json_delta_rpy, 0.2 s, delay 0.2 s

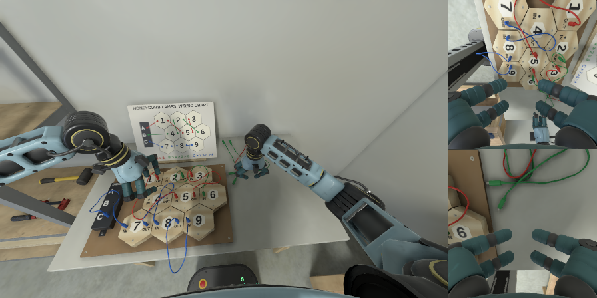R 465 -147 119, -3 -1 -100, 1 -100 1, 25, tips 19 -21 110, 19 20 109, -19 20 109, -19 -20 109. L 376 191 261, 0 -23 -97, 100 0 0, 40, tips 19 28 112, 19 -28 112, -19 -28 112, -19 28 112. Base. Head -5 48. Camera 132 -6 672, 67 -6 -74, -9 -100 0

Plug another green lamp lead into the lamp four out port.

{"right": {"position": {"x": 2.3, "y": 10.0, "z": -16.2}, "rotation": {"roll": 0.2, "pitch": 0.0, "yaw": -9.0}}, "left": {"position": {"x": 0.1, "y": 0.5, "z": -0.1}, "grip": 0.35}}
